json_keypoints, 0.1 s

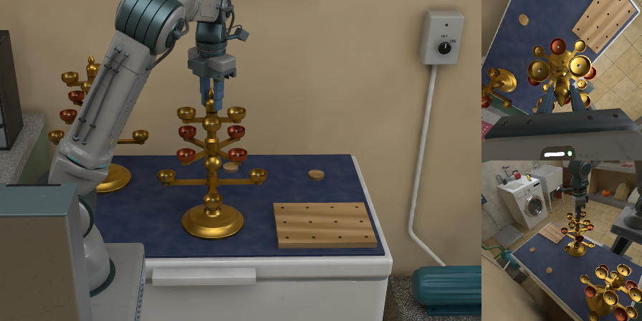R 437 -273 341, 0 0 -100, -73 -68 0, 30. Base. Camera -1047 -278 1019, 87 -4 -49, -4 -100 1
{"arm": {"points": [437.0, -273.3, 461.3, 455.2, -255.9, 341.4, 419.0, -289.7, 341.3]}, "base": [0.0, 0.0, 0.000]}

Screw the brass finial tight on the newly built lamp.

{"arm": {"points": [437.9, -274.1, 461.3, 452.0, -259.1, 341.3, 422.5, -286.7, 341.2]}, "base": [0.1, -0.1, 0.000]}
